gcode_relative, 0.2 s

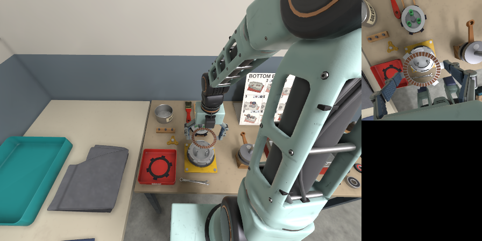R 369 44 190, 0 0 -100, 0 -100 0, 126. Base. Camera -5 136 753, 64 1 -77, 2 -100 0

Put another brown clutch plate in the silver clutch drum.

G91 G1 X-2.0 Y0.5 Z-41.9 A0.0 B0.0 C0.0 S118.3
